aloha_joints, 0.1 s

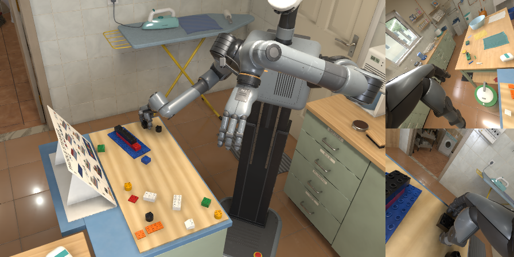R joints -48 13 21 112 -6 -82 108, 63 -581 28, 1 0 -100, -63 -77 -1, 52, tips 17 12 123, 27 81 125, 6 81 125, -13 40 66. L joints 104 40 -62 75 -107 91 -124, 592 -45 538, 0 0 -100, -100 0 0, 96, tips 17 13 122, 29 -106 123, 6 -107 125, -18 -107 121. Torso joints 830. Camera 1415 114 1191, -75 -25 -62, -35 93 5
[1.811, 0.692, -1.082, 1.316, -1.870, 1.583, -2.158, 1.00, 0.017, 0.013, 0.122, 0.029, -0.106, 0.123, 0.006, -0.107, 0.125, -0.018, -0.107, 0.121, -0.837, 0.222, 0.367, 1.951, -0.108, -1.438, 1.889, 0.54, 0.017, 0.012, 0.123, 0.027, 0.081, 0.125, 0.006, 0.081, 0.125, -0.013, 0.040, 0.066, 0.830]

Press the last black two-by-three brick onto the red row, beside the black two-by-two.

[1.811, 0.693, -1.082, 1.316, -1.870, 1.583, -2.158, 1.00, 0.017, 0.013, 0.122, 0.029, -0.106, 0.123, 0.006, -0.107, 0.125, -0.018, -0.107, 0.121, -0.837, 0.222, 0.367, 1.952, -0.108, -1.438, 1.889, 0.44, 0.017, 0.017, 0.123, 0.027, 0.076, 0.125, 0.006, 0.076, 0.125, -0.013, 0.040, 0.067, 0.830]
